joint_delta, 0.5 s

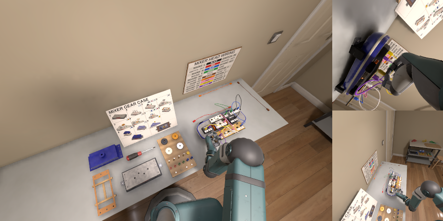R joints -66 77 109 -93 -84, 324 507 126, 87 48 -11, -47 88 5, 0, tips 17 41 107, 19 51 108, 6 45 63. Torso joints 814. Base. Head 82 58. Camera -52 239 931, 7 52 -85, 99 -14 0

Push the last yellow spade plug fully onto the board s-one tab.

R500508494502499501t505527477i506476478m500501499 T499 B500500500
